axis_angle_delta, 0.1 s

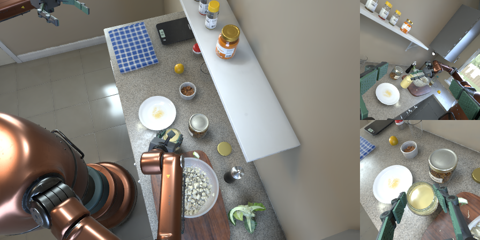R 438 -417 173, 63 10 -77, 16 -99 0, 66. L 605 95 462, -12 -99 -7, -92 9 39, 138. Camera 177 -589 1156, 32 17 -93, 47 -88 1

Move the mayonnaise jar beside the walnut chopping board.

right position: -0.1 0.1 -2.2; rotation: -0.03 0.08 1.00 1.0; gripper: 5.6
left position: 0.0 0.1 0.0; rotation: -0.92 -0.27 -0.30 0.1
